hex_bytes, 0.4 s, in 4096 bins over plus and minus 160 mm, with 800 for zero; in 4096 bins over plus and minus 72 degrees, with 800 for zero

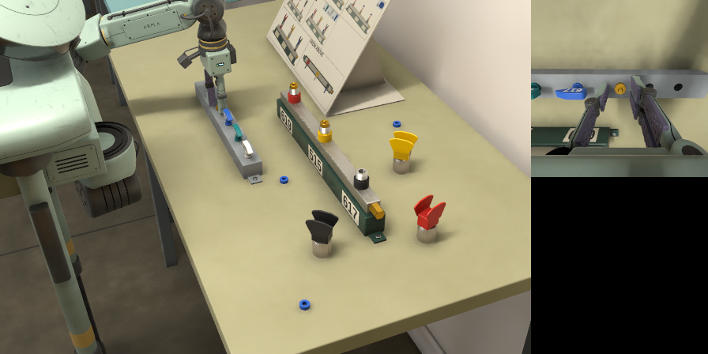R -150 862 1432, 0 100 0, -34 0 94, 35. Base. Camera 921, -3 61 79, 100 5 0

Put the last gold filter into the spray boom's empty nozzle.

8037FF82D800800800E4F800800800
